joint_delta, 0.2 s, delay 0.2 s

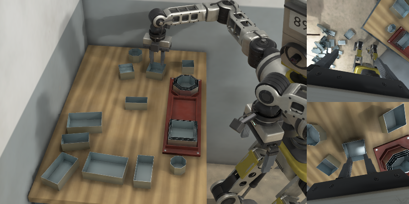R joints 84 93 -83 95 -89 92 -57, 345 -528 83, 0 1 -100, -86 51 1, 34. L joints -9 137 47 120 -36 88 -127, 283 191 303, 0 0 -100, 0 -100 0, 110. Torso joints 378. Base. Camera 709 742 1065, -19 -71 -68, -97 26 1

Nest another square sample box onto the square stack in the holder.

R496501501480497494481500 B500500500
